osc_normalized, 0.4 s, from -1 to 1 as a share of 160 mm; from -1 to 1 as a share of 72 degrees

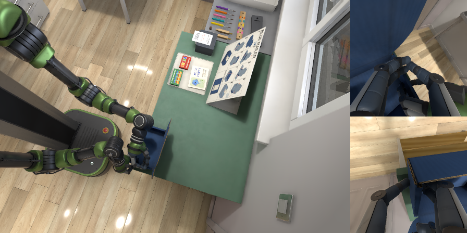R 542 -66 789, 33 14 -93, -2 99 14, 6, tips 0 -4 143, 12 19 146, -12 18 146. L 598 -62 868, 39 -60 -70, -57 -75 32, 0, tips 0 4 145, 12 -4 147, -12 -7 146. Base. Camera 738 -102 1995, -5 28 -96, 95 29 3

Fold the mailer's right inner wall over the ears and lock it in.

[0.000, 0.000, 0.000, 0.000, 0.000, 0.000, 0.99, 0.000, 0.000, 0.000, 0.000, 0.000, 0.000, 0.000, 0.000, 0.000, 0.006, 0.018, -0.115, 0.000, 0.000, -0.007, 1.00, 0.000, 0.000, 0.000, 0.000, 0.000, 0.000, 0.000, 0.000, 0.000, 0.000, 0.000, 0.000]
